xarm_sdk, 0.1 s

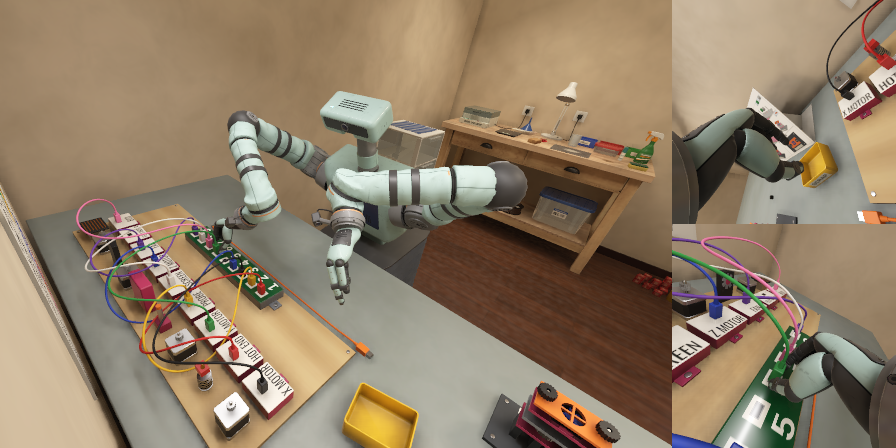R 593 -127 46, 37 -1 -93, -1 -100 1, 3, tips 13 28 104, 14 49 105, 6 38 52. L 577 292 180, 9 42 -90, -87 -41 -28, 17, tips 13 -18 104, 13 -60 105, 5 -36 62. Base. Camera 917 521 565, -68 -53 -51, -67 74 12
right.set_servo_cartesian([593.4, -126.5, 46.3, 179.4, -21.9, -0.5])
right.set_gripper_position(34)
right.move_thumb(12.6, 27.8, 103.5)
right.move_index(13.6, 49.5, 105.2)
right.move_middle(5.6, 37.9, 52.4)
left.set_servo_cartesian([576.7, 292.0, 179.7, -162.8, 19.1, -59.2])
left.set_gripper_position(182)
left.move_thumb(12.6, -18.3, 104.4)
left.move_index(12.6, -60.1, 105.5)
left.move_middle(5.2, -36.4, 62.0)
base.move(0.0, 0.0, 0.0)

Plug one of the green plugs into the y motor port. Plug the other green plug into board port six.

right.set_servo_cartesian([593.1, -127.2, 46.9, 179.5, -22.1, -0.5])
right.set_gripper_position(0)
right.move_thumb(13.2, 31.7, 102.6)
right.move_index(14.0, 45.5, 103.7)
right.move_middle(5.5, 37.9, 52.3)
left.set_servo_cartesian([576.6, 292.0, 179.5, -162.8, 19.2, -59.2])
left.move_thumb(12.7, -19.0, 104.3)
left.move_index(12.5, -60.2, 105.5)
left.move_middle(5.2, -36.4, 61.8)
